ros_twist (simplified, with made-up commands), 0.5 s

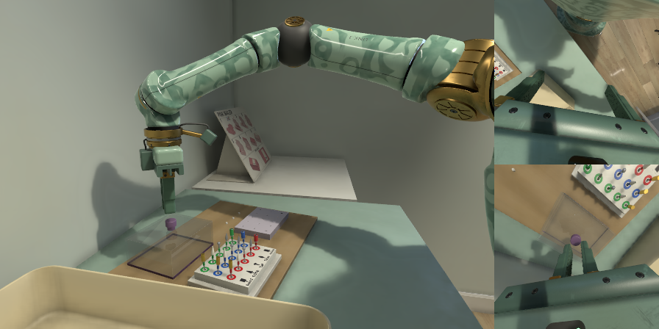R 532 -505 119, 0 0 -100, 1 100 0, 17. L 285 1 319, 0 0 -100, 0 100 0, 110. Base. Camera 611 65 335, -39 -89 -24, -92 40 0

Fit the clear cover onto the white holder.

right_twist: {linear: {x: -0.002, y: -0.004, z: -0.043}, angular: {x: 0.00, y: 0.00, z: 0.00}}
right_gripper: {position: 0.040}
left_twist: {linear: {x: 0.000, y: 0.000, z: 0.000}, angular: {x: 0.00, y: 0.00, z: 0.00}}
left_gripper: {position: 0.110}
cmd_vel: {linear: {x: 0.000, y: 0.000}, angular: {z: 0.000}}
